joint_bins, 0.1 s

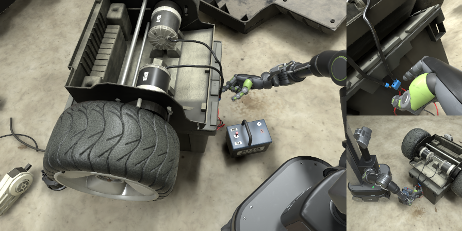R joints 132 29 -12 97 -98 62 122, 524 -153 237, -2 97 -25, 98 -3 -19, 26, tips 16 22 113, 17 79 113, 7 50 70, -12 46 63, -26 44 58. Torso joints 44. Camera 172 295 1119, 42 -23 -88, -63 -77 -10

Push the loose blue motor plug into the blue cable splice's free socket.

137 127 125 139 137 119 125 80 128 128 128 128 128 128 128 128 128 128 128 128 128 128 128 128
